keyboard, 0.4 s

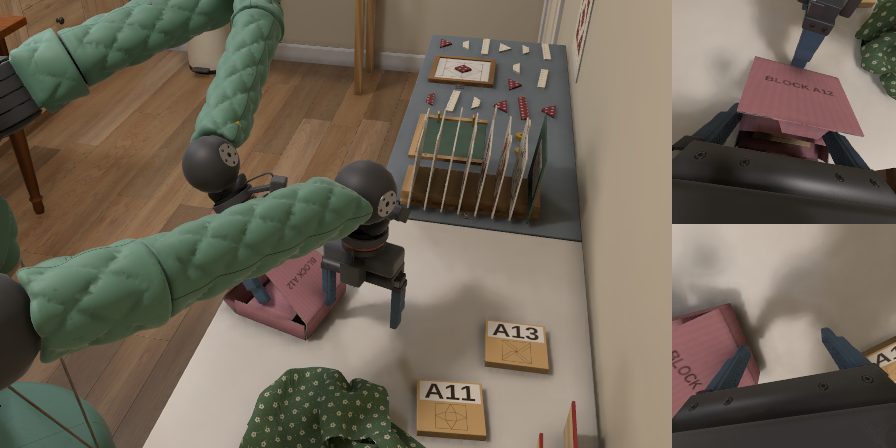R 40 724 799, 1 100 -1, 88 -1 -47, 99. L -88 720 873, 50 82 -28, -47 -2 -88, 108. Camera 765, 0 58 82, 100 0 0

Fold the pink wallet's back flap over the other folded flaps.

R> d6 r6 s3 i4 j7 x7
